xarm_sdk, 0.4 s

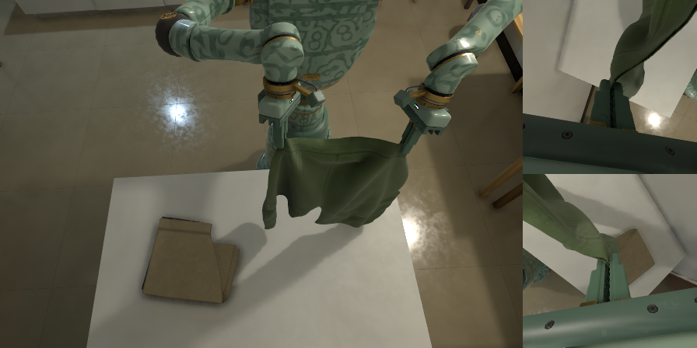R 545 -124 573, 38 -1 -93, 83 -44 35, 3. L 542 170 522, 37 -22 -90, -93 -14 -35, 3. Base. Camera 965 -146 1246, -45 -3 -89, 2 100 -4
right.set_servo_cartesian([545.1, -123.9, 573.1, 159.5, -8.9, 65.3])
right.set_gripper_position(24)
left.set_servo_cartesian([542.3, 169.6, 521.5, -159.0, -14.6, -87.1])
left.set_gripper_position(24)
base.move(0.0, 0.0, 0.0)

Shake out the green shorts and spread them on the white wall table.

right.set_servo_cartesian([546.2, -123.5, 562.4, 155.9, -3.3, 81.8])
right.set_gripper_position(0)
left.set_servo_cartesian([545.2, 180.4, 544.4, -155.8, -5.1, -89.0])
left.set_gripper_position(3)
base.move(0.0, 0.2, 0.0)
